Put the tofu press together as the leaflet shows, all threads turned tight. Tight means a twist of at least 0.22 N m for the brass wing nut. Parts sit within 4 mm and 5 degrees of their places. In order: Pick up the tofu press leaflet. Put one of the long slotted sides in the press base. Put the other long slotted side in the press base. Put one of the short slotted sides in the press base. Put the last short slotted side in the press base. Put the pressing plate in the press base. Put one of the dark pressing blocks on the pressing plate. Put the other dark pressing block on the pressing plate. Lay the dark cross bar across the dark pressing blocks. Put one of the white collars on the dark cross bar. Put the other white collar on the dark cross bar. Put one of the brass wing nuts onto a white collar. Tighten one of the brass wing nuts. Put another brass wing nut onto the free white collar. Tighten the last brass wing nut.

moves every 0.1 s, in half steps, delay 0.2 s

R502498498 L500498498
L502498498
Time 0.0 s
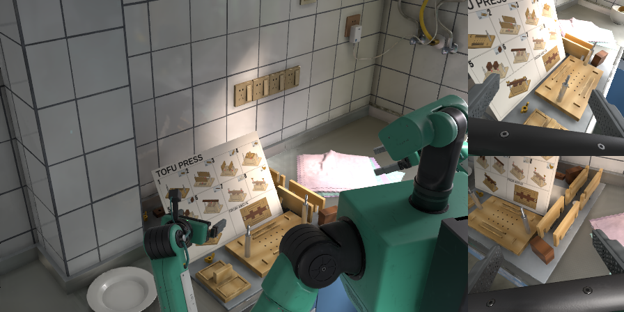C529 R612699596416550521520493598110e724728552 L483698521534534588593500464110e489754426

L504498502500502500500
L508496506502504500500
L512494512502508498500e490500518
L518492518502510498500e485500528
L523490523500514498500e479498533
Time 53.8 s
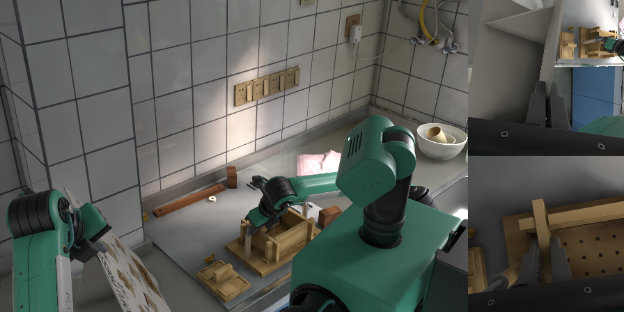C529 R518744565471589534576500565011e615710589 L440657439519579559576450542003e452668335

hold
hold
hold
R506490496
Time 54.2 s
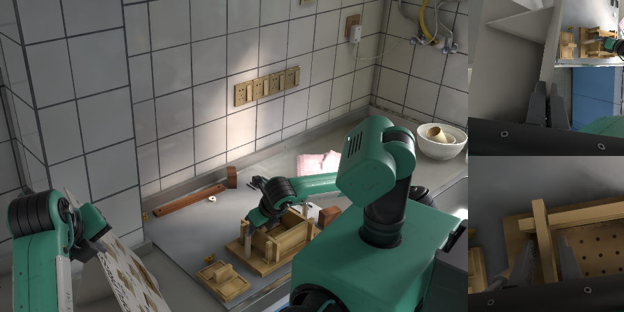C529 R518744565471589534576500565026e615711589 L440657439519579559576450542003e452668335

R512474490
R517452480500496500500
R523432473500488500500
R523428471500478500500
R521438475500470498500
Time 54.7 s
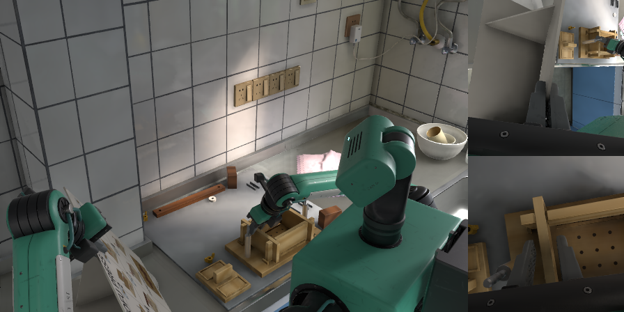C529 R520740563471589534575500566026e615709590 L440657439519579559576450542003e452668335

R511458480500466496500
R500476482500468498500
R493490476498470498500e498490502
R489494464498468498500e486492502
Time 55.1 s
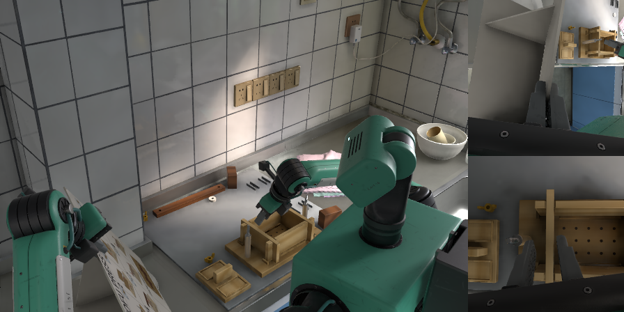C529 R523727558466590528561499579026e616703591 L440657439519579559576450542003e452668335

R487496456500464498503
R481494455500462498500
R475492459500462496500
R471490463500462496500
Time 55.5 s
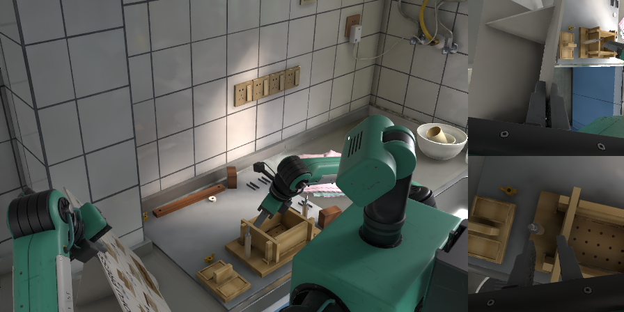C529 R521726551461590519541498591030e615701592 L440657439519579559576450542003e452668335

R469488467498462498505
R467486471498462498500
R465486473500462498500
R463488473500462498500
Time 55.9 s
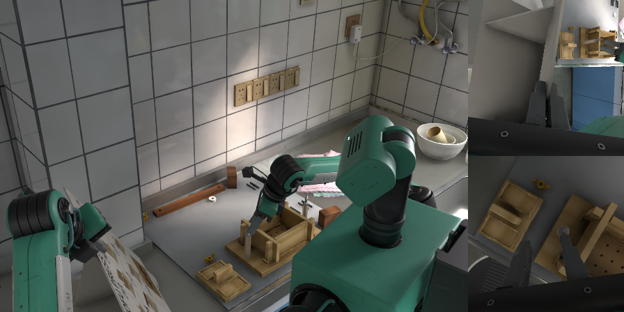C529 R514724543460591508514498599034e607702592 L440657439519579559576450542003e452668335

R465496475500462498505
R467506475498462498500
R471516477498462498500
R474526481500462498500
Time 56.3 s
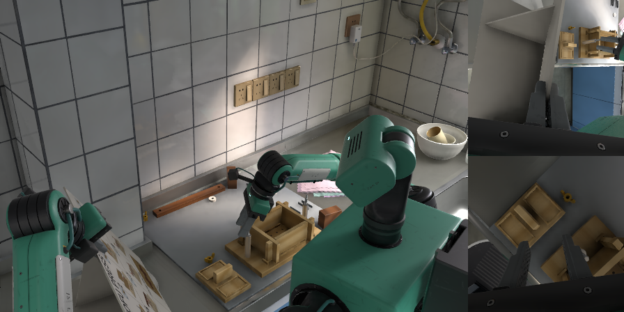C529 R506722537461592496486498599039e598702591 L440657439519579559576450542003e452668335

R480534483500462498503
R486538486500464498500
R490542486500464498500
R492550488500462498500
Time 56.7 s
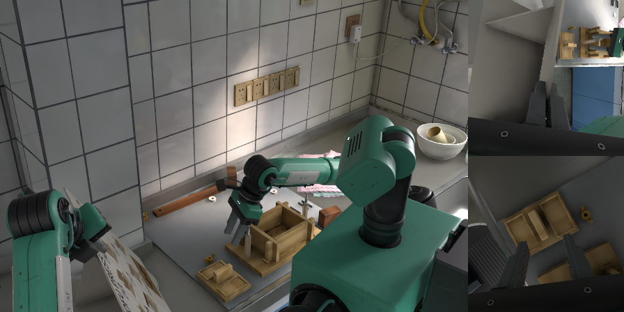C529 R500727533466593486459499591042e593705590 L440657439519579559576450542003e452668335

R494554490500470498500
R494550492500482500500
R496536494500492500500
hold
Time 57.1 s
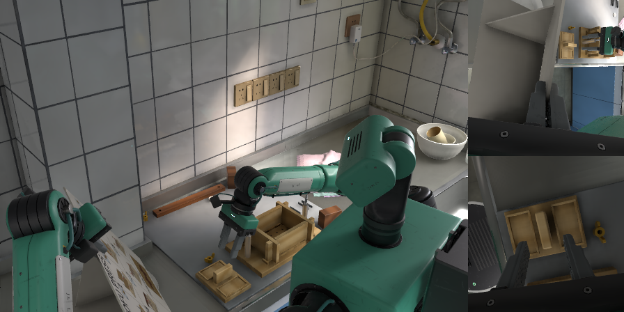C529 R498738531472593477438501578042e591709588 L440657439519579559576450542003e452668335

hold
hold
R504498502
R504500500
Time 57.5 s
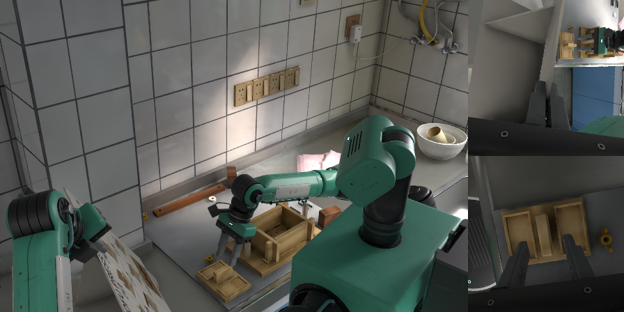C529 R497743530473593476435501576042e591711587 L440657439519579559576450542003e452668335

R500512496
R498526492
R494538490
R492542490
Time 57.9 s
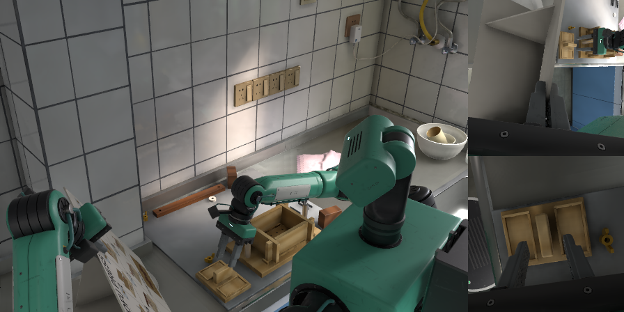C529 R497744529473593476435501576042e591712587 L440657439519579559576450542003e452668335

R492534490498500500500
R496522494
R500510498
hold
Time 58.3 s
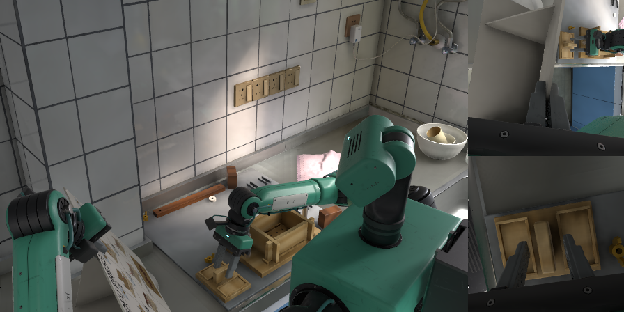C529 R495752527473593476435501576042e590716585 L440657439519579559576450542003e452668335

R502498500
R502498500500500500460
R502498500500500500460
R502498500500500500470
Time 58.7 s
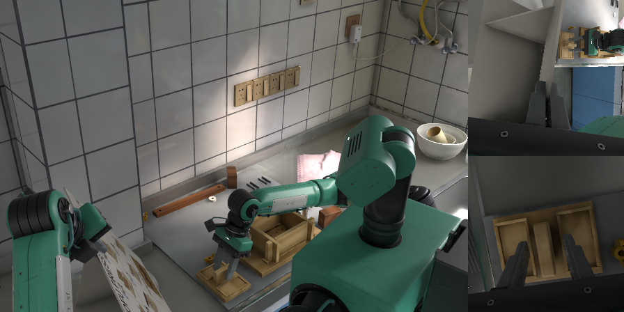C529 R495753527473593476435501576041e590717585 L440657439519579559576450542003e452668335

hold
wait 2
R504490500
R504474500
R502450500500506500500
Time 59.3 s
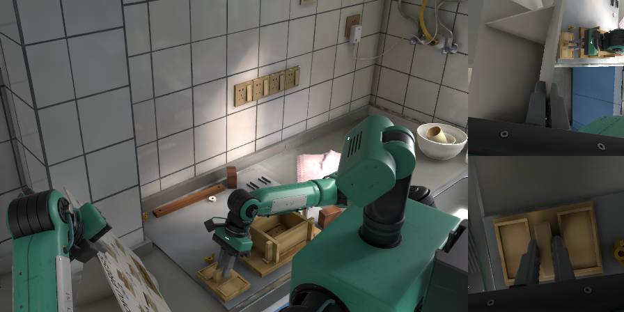C529 R495753527474593476435501576016e589717585 L440657439519579559576450542003e452668335

R502424502500514500500
R504412504500524502500
R506418506500532500500
R508428510500536500500
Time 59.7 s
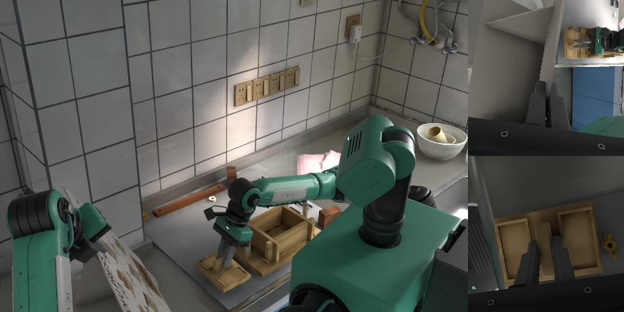C529 R495741527472593478440502580016e588713586 L440657439519579559576450542003e452668335

R508432514500538500500
R513434520500538500500
R517438524500536500500e504464512
R523444531500536500500e512464512
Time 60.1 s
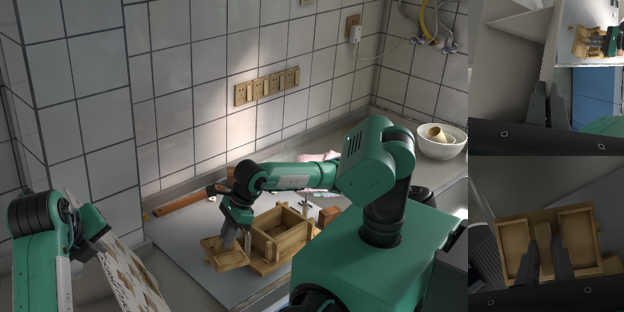C529 R496727530467593486464501593016e585706588 L440657439519579559576450542003e452668335

R529452537500538500500
R535462545500538500500
R541474551500538500500
R545484553502538500500
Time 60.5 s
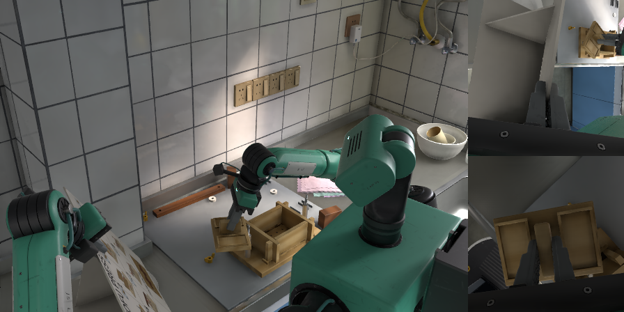C529 R500716537465594495490501599016e588699590 L440657439519579559576450542003e452668335

R545490555502538500500
R545492553500536500500
R547494553500536500500
R549496551500538500500
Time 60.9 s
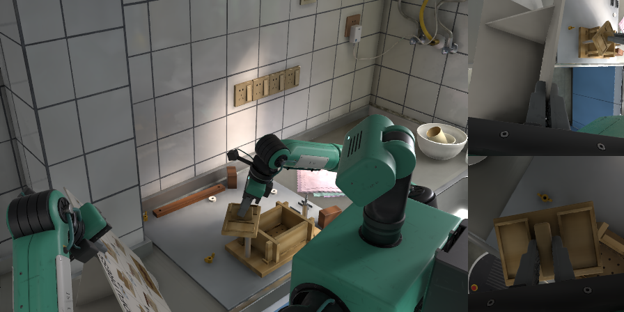C529 R509713548465594506517500598016e598696593 L440657439519579559576450542003e452668335

R551498549500538500500
R553506547500538500500
R553512545500538500500
R553520541500538500500
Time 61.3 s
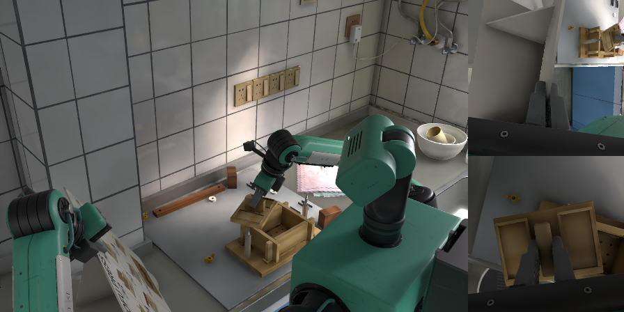C529 R517713557468594514540501592016e610695594 L440657439519579559576450542003e452668335

R553524537502536500500
R555536535502536500500
R555546535500532500500
R547550529500524500500
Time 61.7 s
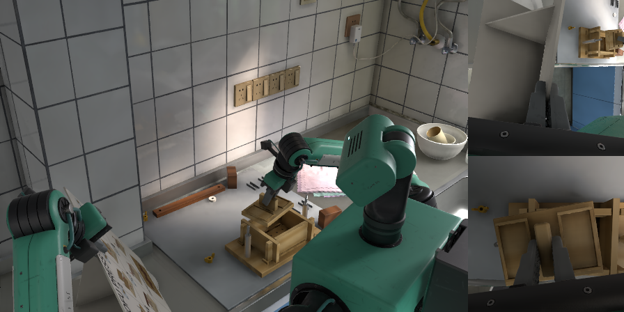C529 R529718567473593523566500575016e622694593 L440657439519579559576450542003e452668335

R530546519
R512530506500504500500
R504514500
hold
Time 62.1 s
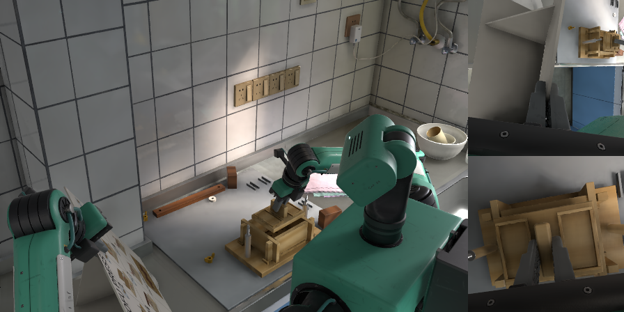C529 R537728572477593527576500565016e634695590 L440657439519579559576450542003e452668335

hold
hold
R502502500
R500506498
R500510498
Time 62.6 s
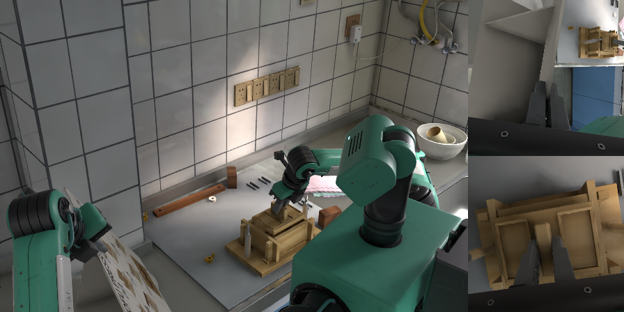C529 R537729572477594527576500565016e635696590 L440657439519579559576450542003e452668335

R502510498
R502506500
R502502502
R502506500
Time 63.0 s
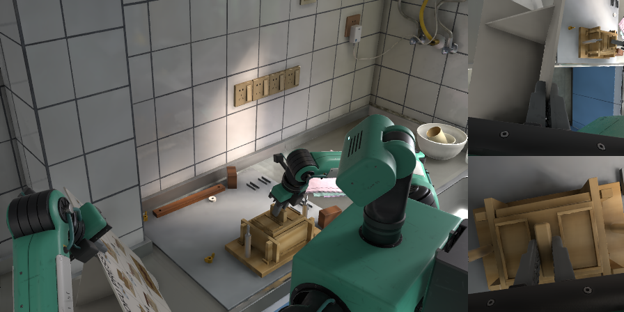C529 R537732572477594527576500565016e635697589 L440657439519579559576450542003e452668335

R502514498
R502524498
R502532498
R504536500e504508496
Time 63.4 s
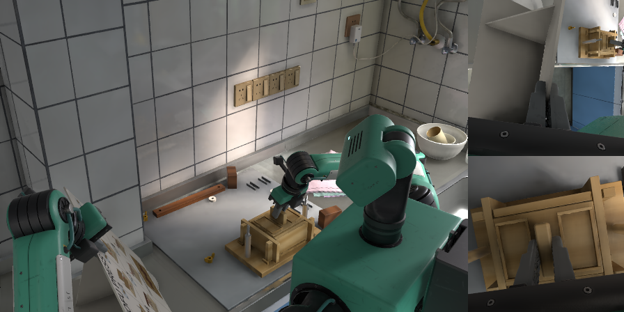C529 R537733572477594527576500565016e635697589 L440657439519579559576450542003e452668335

R502536500e504504498
R502536500
R502534498
R502526498
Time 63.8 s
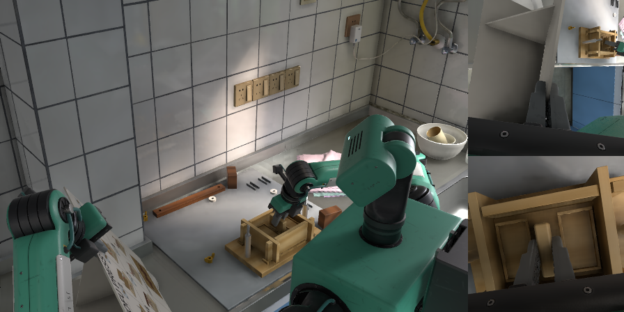C529 R537741572477594527576500565016e636699589 L440657439519579559576450542003e452668335

R502512500
R502504500
hold
hold
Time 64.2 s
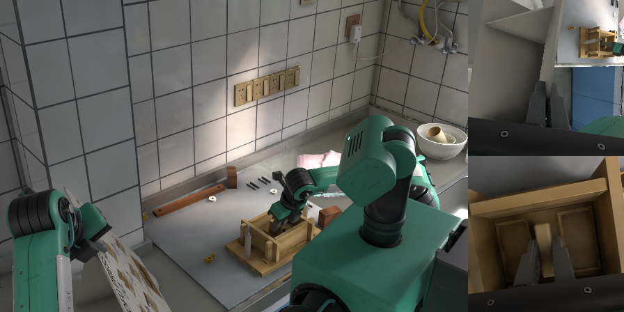C529 R537747572477594527576500565016e637700588 L440657439519579559576450542003e452668335

R502500500500500500515
hold
hold
hold
R504490496
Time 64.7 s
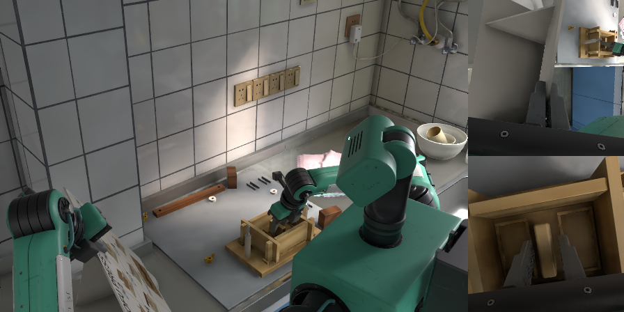C529 R537747572477594527576500565031e637700588 L440657439519579559576450542003e452668335

R508474492
R510460494
R506454504
R493456526
R477462555502504500500
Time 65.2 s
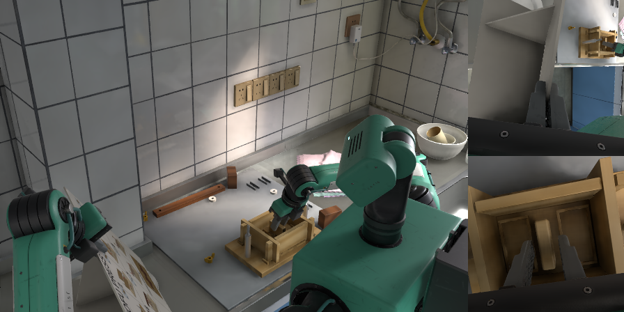C529 R538742571477594527576500565031e637699588 L440657439519579559576450542003e452668335

R464472579504510502500
R458482593506518502500
R457490599508522502506
R457494601508524504500
